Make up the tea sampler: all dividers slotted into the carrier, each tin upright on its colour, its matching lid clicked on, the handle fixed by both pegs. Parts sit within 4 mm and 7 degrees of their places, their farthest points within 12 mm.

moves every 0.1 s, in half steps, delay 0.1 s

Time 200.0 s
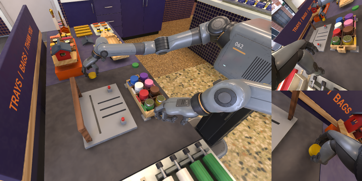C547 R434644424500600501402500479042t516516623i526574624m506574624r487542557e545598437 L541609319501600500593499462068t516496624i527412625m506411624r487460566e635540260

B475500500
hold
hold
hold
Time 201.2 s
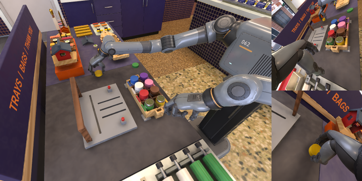C547 R438643426500600500402500479042t518516623i526574624m506574624r486543556e551598440 L546608322501600500593499462068t516496624i527412625m506411624r487460566e641540262

R513468493
R525452484500498500500
R547448471500492500500
R565454459500486500500
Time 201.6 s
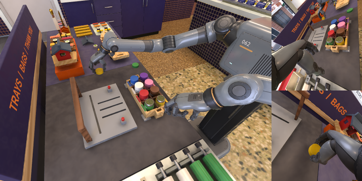C547 R444635422499600500403499477042t519516624i526574624m506573624r486543556e554602446 L546608322501600500593499462068t516496624i527412625m506411624r487460566e641540262

R577460450500476500500
R582470447500468498500
R586478444500466498500
R587482442500468498500t503545484m500478492
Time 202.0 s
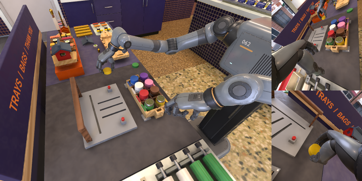C547 R464627409499600500411499454042t519516624i526574624m506573624r486543556e562610453 L546608322501600500593499462068t516496624i527412625m506411624r487460566e641540262

R591484441500470498500
R591486439500470498500
R591486439500472498500
R591488439500472498500
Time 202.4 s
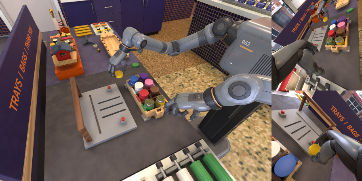C547 R484624397499600500422499437042t518516624i526574624m506574624r486543556e569615457 L546608322501600500593499462068t516496624i527412625m506411624r487460566e641540262

R589488439500472498500
R589488439500472498500
R591486439500472498500
R591488439500470498500
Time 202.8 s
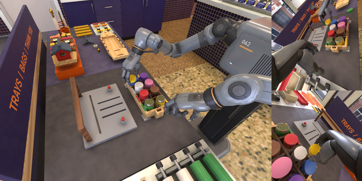C547 R502621385499600500435499424042t518516624i526574624m506574624r486543556e573619458 L546608322501600500593499462068t516496624i527412625m506411624r487460566e641540262

R591490439500470498500
R589492439500468498500
R585496442500466498500
R580504445500466498500
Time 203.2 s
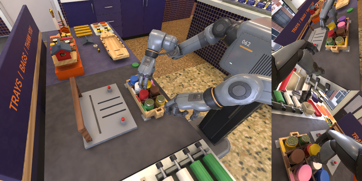C547 R521619373499600500455499411042t518516624i526574624m506574624r486543556e574621456 L546608322501600500593499462068t516496624i527412625m506411624r487460566e641540262

R575516451500476498500
R563524459500486498500
R541532472
R521534485
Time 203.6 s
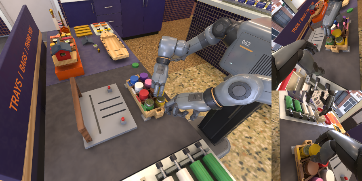C547 R535624364500600500467500406042t518516624i526574624m506574624r486543556e576623454 L546608322501600500593499462068t516496624i527412625m506411624r487460566e641540262

R511524493t503544484
R503512497
R502504498
hold
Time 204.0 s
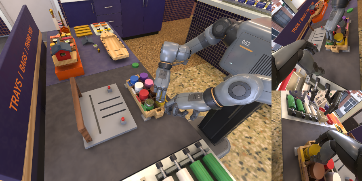C547 R536628363500600500467500406042t516516623i526574624m506574624r486543556e578625455 L546608322501600500593499462068t516496624i527412625m506411624r487460566e641540262

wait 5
R500500502
hold
hold
R500504498498498500500
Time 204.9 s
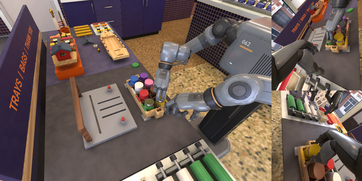C547 R536628363500600499467500406042t516516623i526574624m506574624r486543556e578625455 L546608322501600500593499462068t516496624i527412625m506411624r487460566e641540262

R501508494497498503500t506545484m500477491
R501512496
R502516498
R500520500
